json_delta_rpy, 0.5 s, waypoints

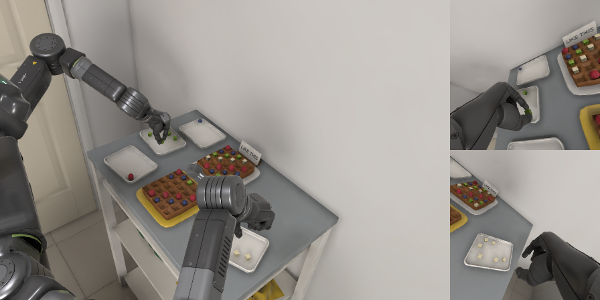R 492 -281 173, 0 0 -100, 98 18 0, 12, tips 15 27 125, 15 66 126, 6 44 74, -10 40 66, -22 39 60. L 506 229 79, 0 1 -100, -86 -51 -1, 0, tips 15 -36 125, 16 -59 126, 7 -44 68, -10 -41 61, -21 -40 55. Base. Camera 145 -672 827, 44 63 -63, 85 -53 6

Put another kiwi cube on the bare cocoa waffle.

{"right": {"position": {"x": 0.2, "y": -0.2, "z": 0.1}, "rotation": {"roll": 0.1, "pitch": 0.0, "yaw": 0.0}, "thumb": {"thumb_x": 0.2, "thumb_y": 0.4, "thumb_z": -0.2}, "index": {"index_x": 0.2, "index_y": 0.2, "index_z": 0.0}, "middle": {"middle_x": -0.1, "middle_y": -0.1, "middle_z": 0.0}, "ring": {"ring_x": 0.0, "ring_y": 0.0, "ring_z": 0.1}, "little": {"little_x": 0.3, "little_y": 0.0, "little_z": 0.3}}, "left": {"position": {"x": -17.4, "y": -122.1, "z": -2.6}, "rotation": {"roll": 0.0, "pitch": 0.3, "yaw": -17.4}, "thumb": {"thumb_x": 0.8, "thumb_y": -7.0, "thumb_z": -1.8}, "index": {"index_x": 0.9, "index_y": 6.6, "index_z": -1.8}, "middle": {"middle_x": -0.1, "middle_y": 0.1, "middle_z": -0.3}, "ring": {"ring_x": -0.2, "ring_y": -0.2, "ring_z": -0.1}, "little": {"little_x": 0.4, "little_y": 0.0, "little_z": -0.2}}, "base": {"forward": -0.1, "left": -0.1, "turn_left": 0.0}}
